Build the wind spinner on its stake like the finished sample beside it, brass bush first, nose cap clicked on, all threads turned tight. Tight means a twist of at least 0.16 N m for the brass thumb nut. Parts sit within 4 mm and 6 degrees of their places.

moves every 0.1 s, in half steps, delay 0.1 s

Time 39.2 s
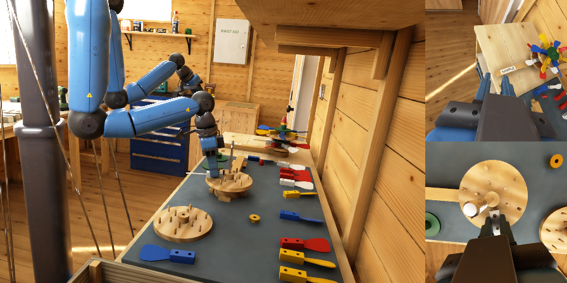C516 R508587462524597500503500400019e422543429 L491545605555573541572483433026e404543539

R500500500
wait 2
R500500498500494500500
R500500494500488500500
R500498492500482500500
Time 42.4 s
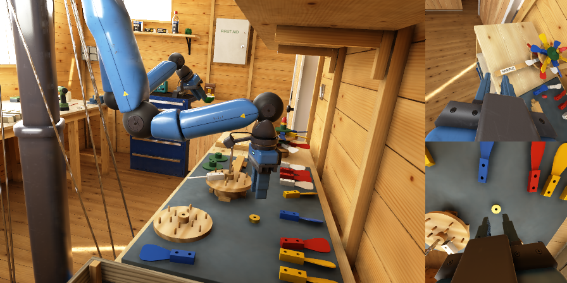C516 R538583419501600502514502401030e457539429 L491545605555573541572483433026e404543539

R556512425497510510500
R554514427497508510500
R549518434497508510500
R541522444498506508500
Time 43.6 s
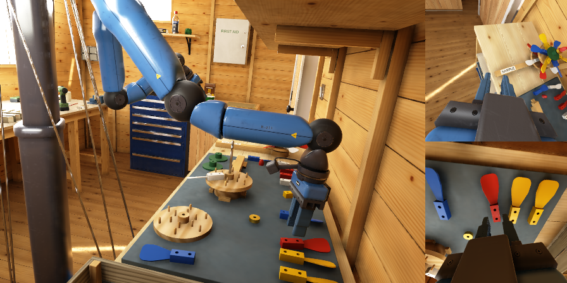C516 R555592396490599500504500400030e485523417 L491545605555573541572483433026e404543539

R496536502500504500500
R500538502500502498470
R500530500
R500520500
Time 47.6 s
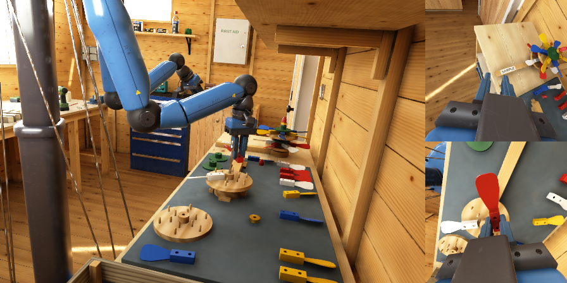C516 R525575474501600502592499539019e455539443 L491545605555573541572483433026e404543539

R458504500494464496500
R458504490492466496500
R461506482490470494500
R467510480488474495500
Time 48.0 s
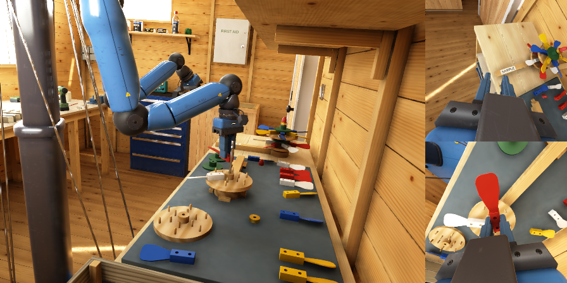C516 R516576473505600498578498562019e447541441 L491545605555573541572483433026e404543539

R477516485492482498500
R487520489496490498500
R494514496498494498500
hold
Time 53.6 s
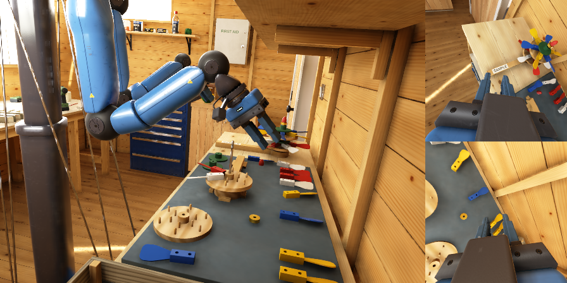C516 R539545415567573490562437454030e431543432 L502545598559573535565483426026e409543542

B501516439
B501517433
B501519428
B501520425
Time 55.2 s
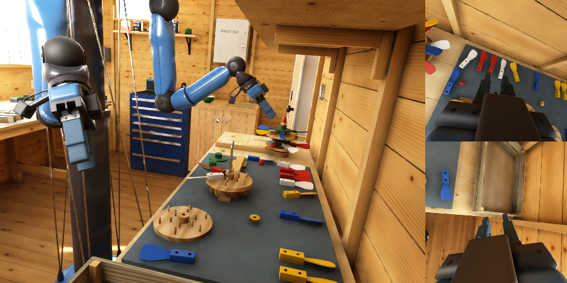C516 R446545360536573443506437423030e388543452 L561545508565573479487483402026e457543541

B500507471
B500505480
B500503490
hold
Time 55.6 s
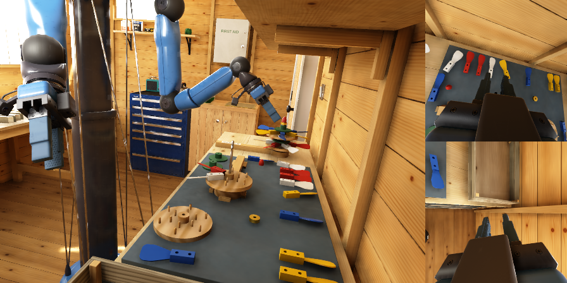C516 R434545360531573439499437423030e385543456 L562545496563573473478483404026e461543538

hold
L506510502502500504500
L509522504505500510500
L516536505508502517500
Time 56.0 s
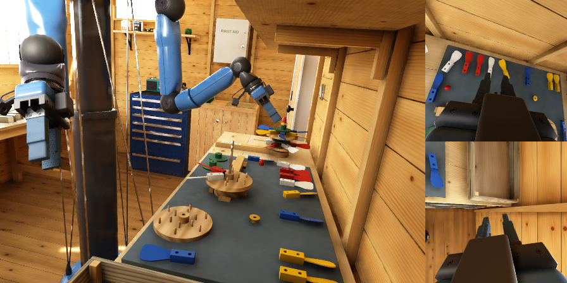C516 R434545360531573439498437423030e385543457 L562546495562574473478484404026e462543538

L523546508509502523505
L527556510511502526500
L528560511515502529500
L527560513515502529500
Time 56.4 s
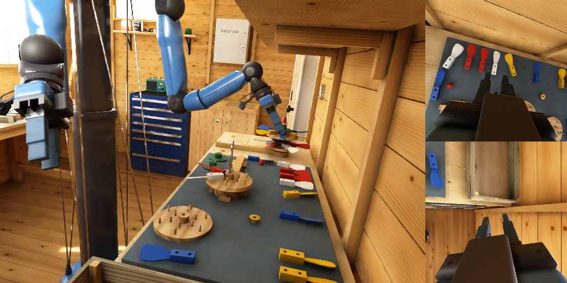C516 R434545360531573439498437423030e385543457 L567556497548585478479487403026e471542535

L527560513514502530500
L526560512514504530500
L526560512514504530500
L527562513515502529500
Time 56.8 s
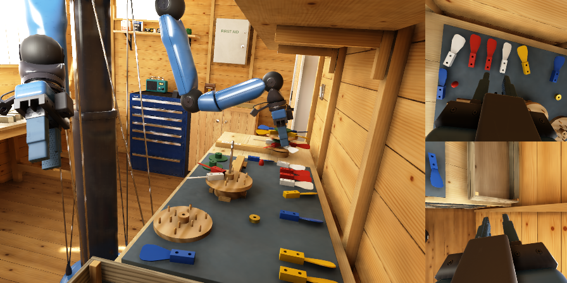C516 R434545360531573439498437423030e385543457 L573570500527595487479493402031e485538531

L527562513515502529500
L521562511513502525500
L515558510509502520500
L508546505505500510500
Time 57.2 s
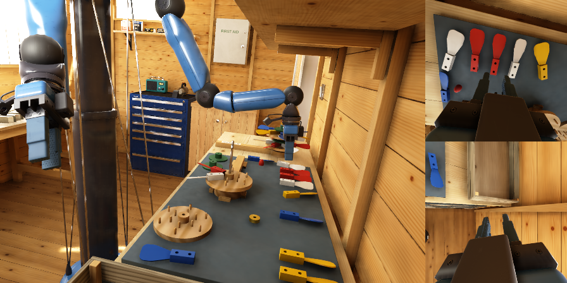C516 R434545360531573439498437423030e385543457 L579584502506600497478499402031e499531527

L503532502502500504500
L499516502
L497504501
hold
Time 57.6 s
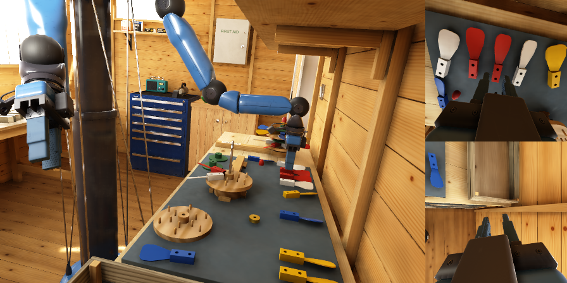C516 R434545360531573439498437423030e385543457 L580592503500600500478500403031e504528526

hold
hold
hold
L498514499
L498528499502500501500
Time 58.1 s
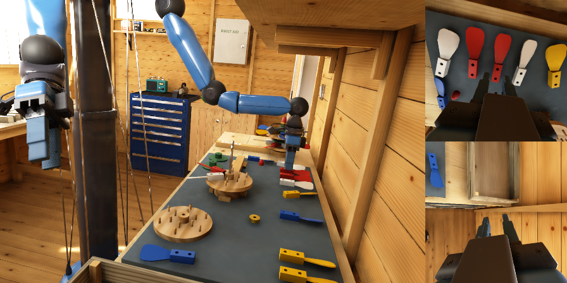C516 R434545360531573439498437423030e385543457 L580592503500600500478500403031e503528526

L498536499
L499538497500500500469
L501532498
L500520500
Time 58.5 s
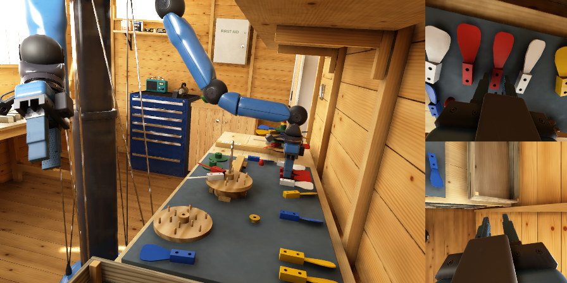C516 R434545360531573439498437423030e385543457 L579601503499600500478500403031e504528526

L499510502
hold
hold
hold
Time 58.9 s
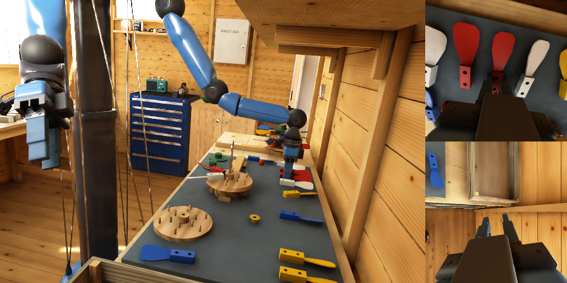C516 R434545360531573439498437423030e385543457 L579603503500600500478500403019e505527526

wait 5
L501498498
hold
hold
hold
L500480500
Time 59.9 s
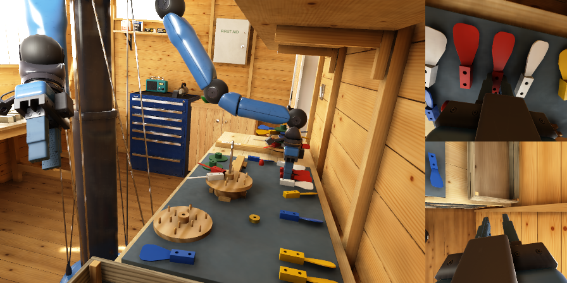C516 R434545360531573439498437423030e385543457 L580603502500600500478500403019e505527525

L497460498
L483444489500496500500
L466436476500490500500
L444444457502484501500
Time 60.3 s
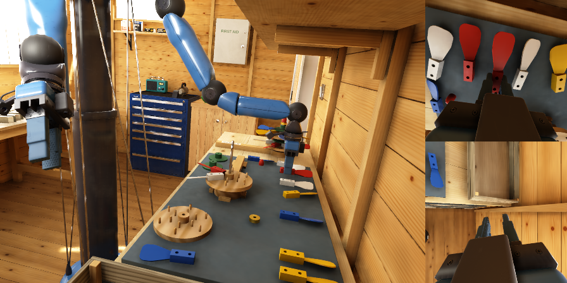C516 R434545360530573439498437423030e385543457 L578595501500600500479500402019e502529526

L429456444501480503500
L420466439499476502500
L419470438500476500500
L420472436500476500500
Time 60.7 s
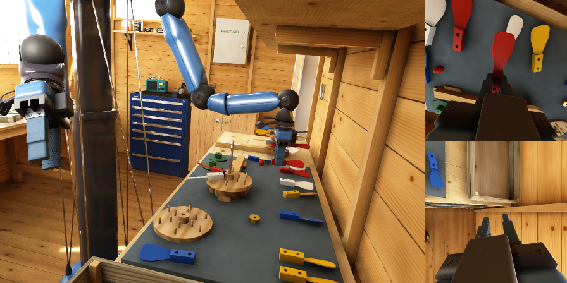C516 R434545359530573439498437423030e385543457 L564584490500600500493500400019e492534524

L418474435499476502500
L417478437501474503500
L419482438501474503500
L424490441499478502500
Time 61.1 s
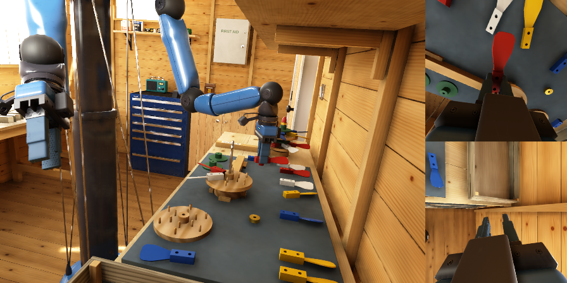C516 R434545360530573439498437423030e385543457 L546579476500600501512501401019e483537522

L434500448499480502500
L455514466500486500500
L479524484
L493518496
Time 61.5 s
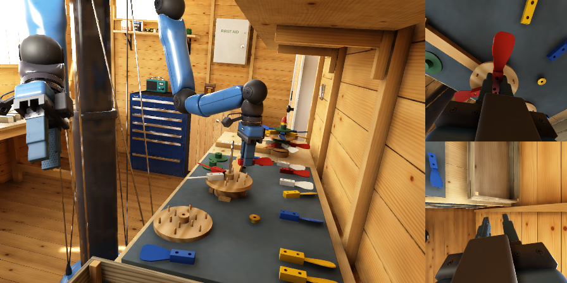C516 R434545359531573439498437423030e385543457 L532579465500600501527501404019e477538520

L500506500
hold
L500500500
L498502499
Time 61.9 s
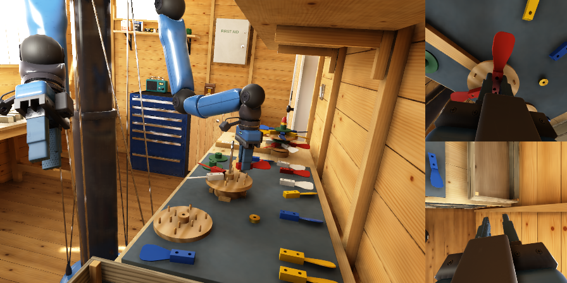C516 R434545360531573439498437423030e385543457 L532581465499600501527501404019e476538520

L498512499499498502500
L499524502498498503500
L501528503
L500524500
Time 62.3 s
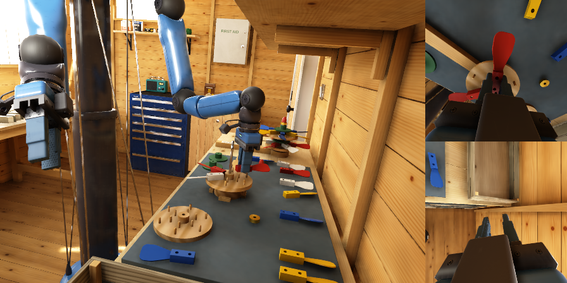C516 R434545359531573439498437423030e385543457 L531584465498600500528500404019e476538521

L500520500
L500516500500500500511
L500510500
hold
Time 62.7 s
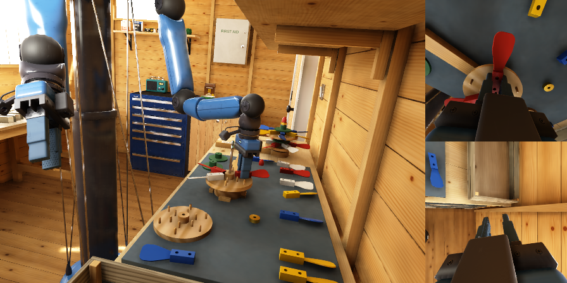C516 R434545360531573439498437423030e385543457 L531589465498600500528500404019e476539521

hold
L500498500
hold
hold
L500480500
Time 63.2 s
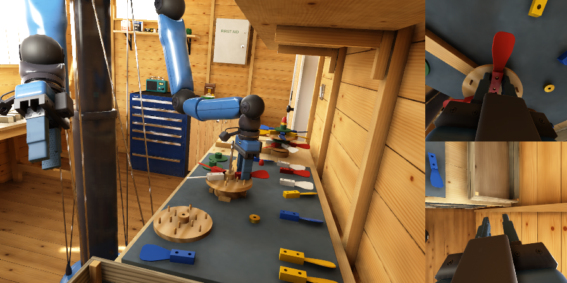C516 R434545360531573439498437423030e385543457 L531589465498600500528500404030e476539521

L503462502
L523454512500508500500
L548456526500516500500
L572474537500522500500
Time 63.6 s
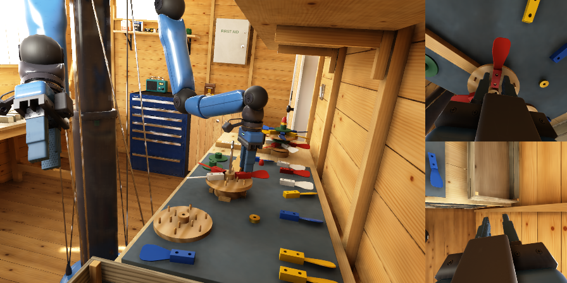C516 R434545359531573439498437423030e385543457 L535581467498600500524500403030e478538520

L589494543501528498500
L593508548501530498500
L593514548501530498500
L591520547499530497500
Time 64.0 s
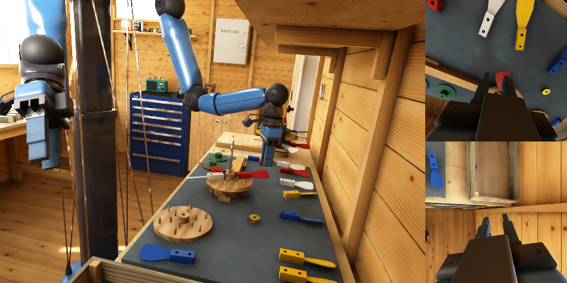C516 R434545360531573439498437423030e385543457 L554580476498600500503500400030e487535519

L588524545499528497500
L578530541501526498500
L567534533501522498500
L542536520498514499500
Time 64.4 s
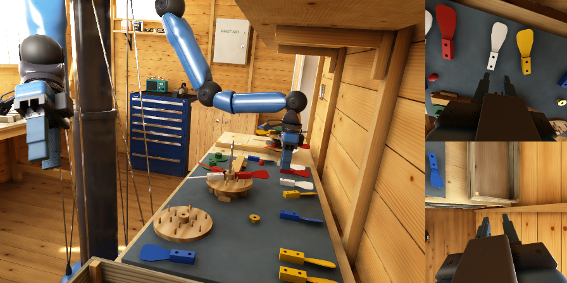C516 R434545360531573439498437423030e385543457 L572586486499600501482500402030e499529520

L518534509
L503520502501502498500
hold
hold
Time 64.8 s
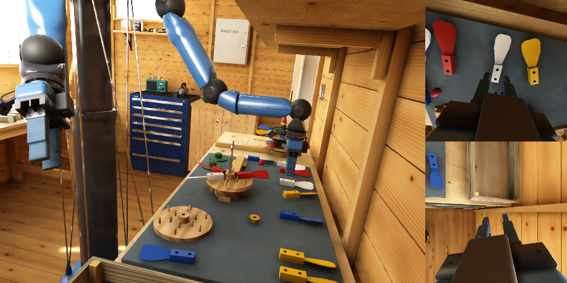C516 R434545360530573439498437423030e385543457 L577592488500600500477500403030e504527520

hold
L497514501
L497530501
L497538501
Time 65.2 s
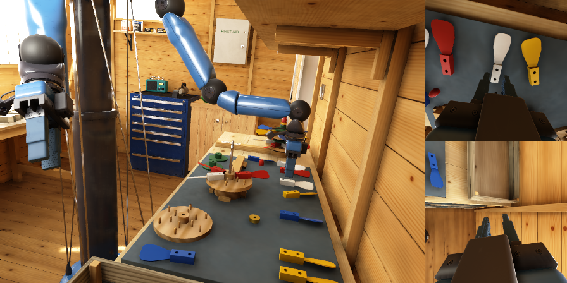C516 R434545360531573439498437423030e385543457 L576594488500600500477500403030e504527520

L498536499498500499470
L498530499
L500522500
L502510501
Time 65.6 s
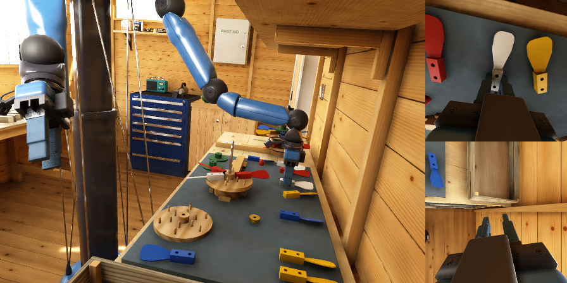C516 R434545360531573439498437423030e385543457 L576601488500600500477500403020e504526519

L502508501
hold
hold
L500490500
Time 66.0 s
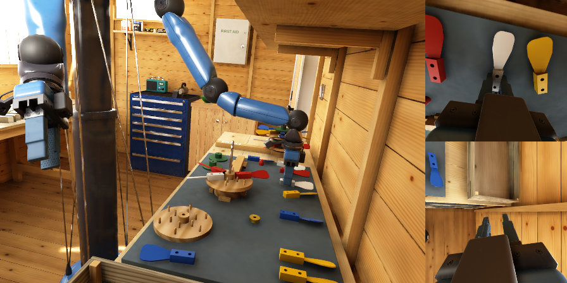C516 R433545360531573439498437423030e385543457 L576601488500600500477500403019e505526519

L498468499500500500500
L489442491500504500500
L471428482502510501500
L447428468502516501500
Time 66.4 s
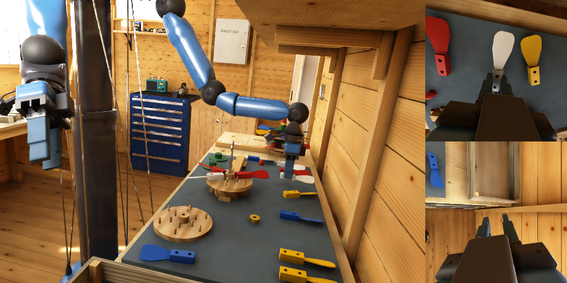C516 R434545360530573439499437423030e385543457 L574593486500600500475500403019e502528520

L429436454502522501500
L424448448502526501500
L422458445499528502500
L416468441499528502500
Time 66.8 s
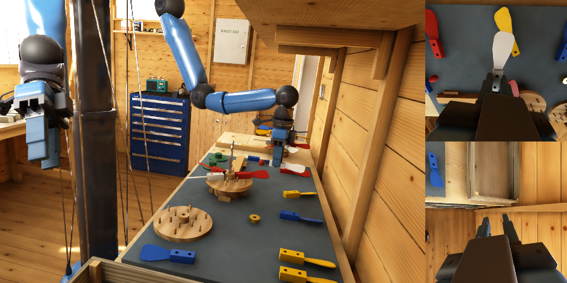C516 R433545359531573439498437423030e385543457 L559580476500600501459501409019e493532518

L415476440501528503500
L416484439499526502500
L414492437499526502500
L422500440500524500500
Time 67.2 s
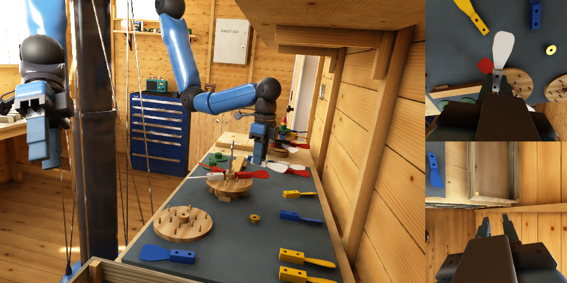C516 R434545360530573439498437423030e385543457 L541575463500600500441500419019e484535516

L434510450500520500500
L458522468499514502500
L481528485
L493518496498502499500
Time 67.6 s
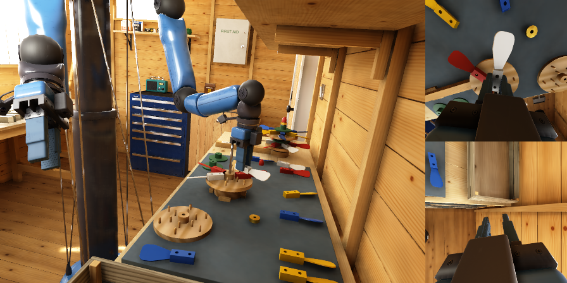C516 R433545359531573439498437423030e385543457 L529578454500600501431500428019e479536514

hold
hold
hold
L502514501501500503500
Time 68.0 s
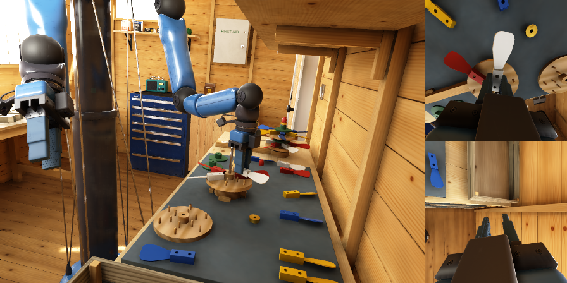C516 R434545360531573439498437423030e385543457 L528580454500600500431500428019e478536514

L502526501
L502528501502500501500
L502524501
L500520500
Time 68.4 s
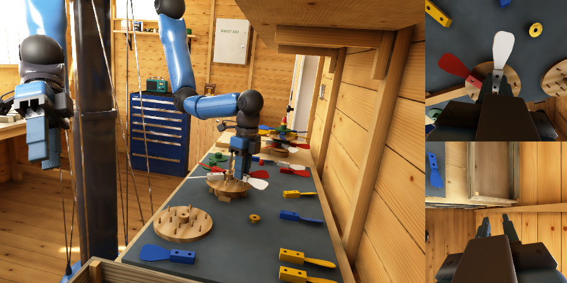C516 R434545359531573439498437423030e385543457 L529585454499600501431500428019e478536514

L498516499500500500511
hold
L500502500
hold
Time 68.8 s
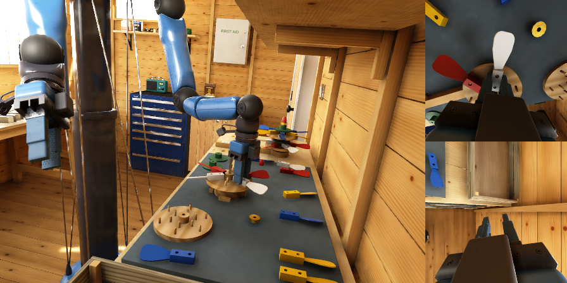C516 R434545360531573439498437423030e385543457 L528588454499600501431500428027e478536514

hold
hold
L500482500
L502464504
L518460521500496500500
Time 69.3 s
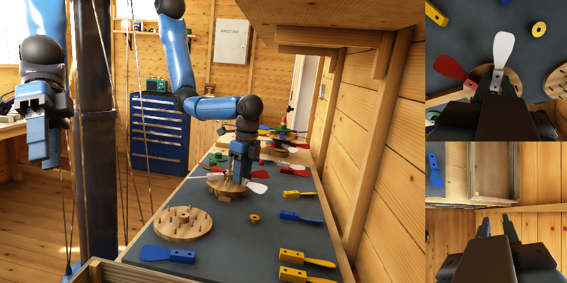C516 R434545360531573439498437423030e385543457 L529587454499600501431500428030e478536514

L535466542500490500500
L551480561500484500500
L562496573500482500500
L566504578500482500500
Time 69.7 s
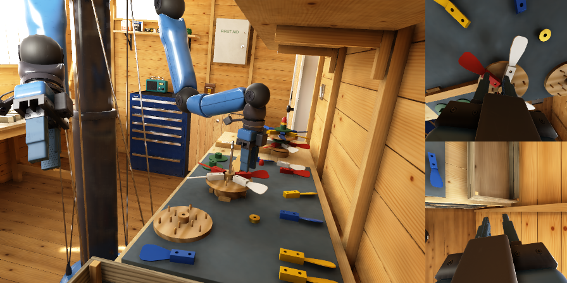C516 R434545359531573439498437423030e385543457 L536579462499600501436500423030e480536517

L567508577500482500500
L565510576501482498500
L565508576501482498500
L564508577501480498500
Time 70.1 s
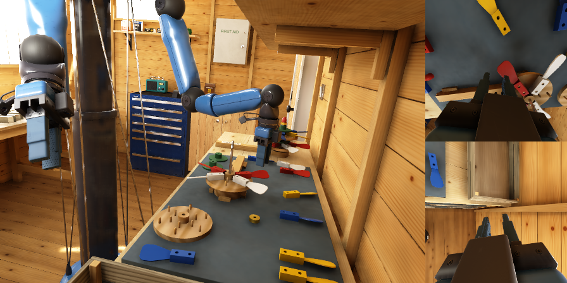C516 R434545360531573439498437423030e385543457 L550581479499600500447500415030e485536522

L564510577501480498500
L567512577500482500500
L565512576500482500500
L565512576501482498500
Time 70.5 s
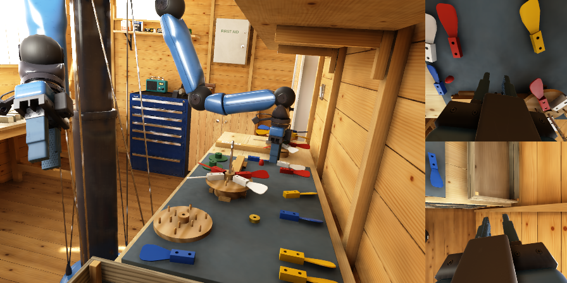C516 R434545360531573439498437423030e385543457 L565584496499600500460500408030e492534526

L564516575501482498500
L556518567501484498500
L549520558499486497500
L531524537499490497500
